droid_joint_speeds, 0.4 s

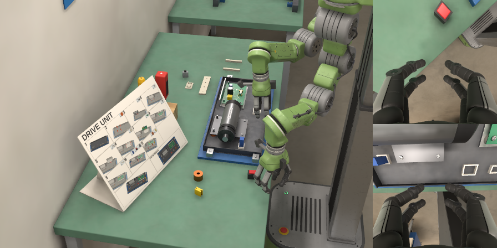R joints -55 -13 68 55 125 150 -94, 291 149 100, -13 1 -99, -1 -100 -1, 41, tips 19 -28 147, 18 29 147, -18 29 146, -18 -29 146. L joints 65 -24 61 74 119 148 98, 231 522 74, -1 -1 -100, -72 -69 2, 38, tips 18 27 147, 18 -27 147, -18 -27 147, -18 27 147. Torso joints 775. Base. Camera 247 1752 1246, 17 -78 -61, -98 -20 -2

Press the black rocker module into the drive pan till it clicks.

[0.39, -0.19, 0.19, 0.10, 0.03, -0.05, 0.18, 0.68, 0.000, 0.000, 0.000, 0.000, 0.000, 0.000, 0.000, 0.000, 0.000, 0.000, 0.000, 0.000, -0.36, -0.12, 0.00, 0.11, -0.03, 0.05, -0.47, 0.70, 0.000, 0.000, 0.000, 0.000, 0.000, 0.000, 0.000, 0.000, 0.000, 0.000, 0.000, 0.000, 0.010, 0.000, 0.000, 0.000]
